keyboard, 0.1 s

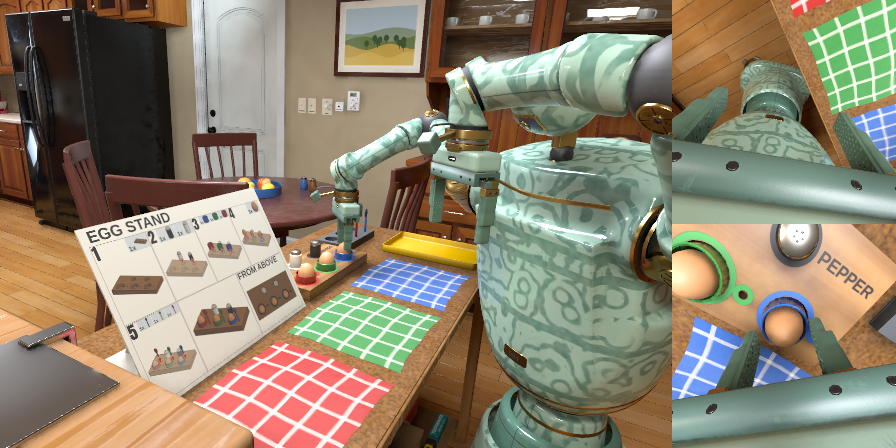R 39 395 1187, 0 100 0, -28 0 96, 51. L 203 189 681, 0 100 0, -37 0 93, 110. Base. Camera 1252, 1 28 96, 100 -4 0

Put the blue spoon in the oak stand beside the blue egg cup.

R> d2 r12 w4 x3
